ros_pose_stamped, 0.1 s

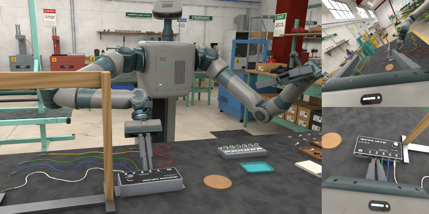R 645 -312 34, 64 -8 -76, -12 -99 0, 6. L 681 155 318, 23 -97 -7, -89 -18 -42, 128. Camera 1429 -586 439, -90 36 -23, 37 93 2
right_pose: {position: {x: 0.6454, y: -0.3123, z: 0.0337}, orientation: {x: 0.936, y: -0.058, z: 0.345, w: 0.024}}
right_gripper: {position: 0.0056}
left_pose: {position: {x: 0.6809, y: 0.1548, z: 0.3180}, orientation: {x: 0.463, y: -0.566, z: 0.613, w: 0.298}}
left_gripper: {position: 0.1280}

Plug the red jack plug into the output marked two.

right_pose: {position: {x: 0.6498, y: -0.3129, z: 0.0335}, orientation: {x: 0.936, y: -0.057, z: 0.347, w: 0.023}}
right_gripper: {position: 0.0000}
left_pose: {position: {x: 0.6812, y: 0.1545, z: 0.3179}, orientation: {x: 0.463, y: -0.566, z: 0.613, w: 0.298}}
